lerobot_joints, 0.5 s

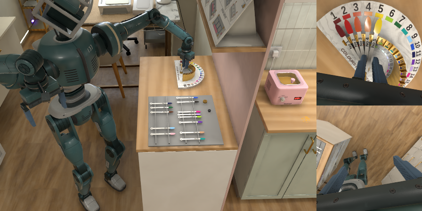R joints -15 132 41 99 -46 100 -147, 375 -300 506, 0 0 -100, 0 -100 0, 110. L joints 19 95 -82 54 142 -48 28, 149 752 55, 0 0 -100, 100 1 0, 15. Torso joints 489. Base. Camera 1137 -554 1191, -51 53 -68, 73 68 -1
{"right_j1.pos": -15.5, "right_j2.pos": 132.0, "right_j3.pos": 40.9, "right_j4.pos": 98.5, "right_j5.pos": -46.5, "right_j6.pos": 99.7, "right_j7.pos": -146.5, "right_grip.pos": 100, "left_j1.pos": 19.2, "left_j2.pos": 94.9, "left_j3.pos": -82.1, "left_j4.pos": 53.7, "left_j5.pos": 142.4, "left_j6.pos": -48.3, "left_j7.pos": 28.4, "left_grip.pos": 14, "t1.pos": 489.5, "forward.pos": 0.0, "left.pos": 0.0, "turn_left.pos": 0.0}

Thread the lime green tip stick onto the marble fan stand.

{"right_j1.pos": -15.5, "right_j2.pos": 132.1, "right_j3.pos": 40.9, "right_j4.pos": 98.5, "right_j5.pos": -46.5, "right_j6.pos": 99.7, "right_j7.pos": -146.5, "right_grip.pos": 100, "left_j1.pos": 18.5, "left_j2.pos": 105.7, "left_j3.pos": -73.4, "left_j4.pos": 70.9, "left_j5.pos": 131.4, "left_j6.pos": -49.1, "left_j7.pos": 37.6, "left_grip.pos": 27, "t1.pos": 489.4, "forward.pos": -0.2, "left.pos": 0.0, "turn_left.pos": 0.0}
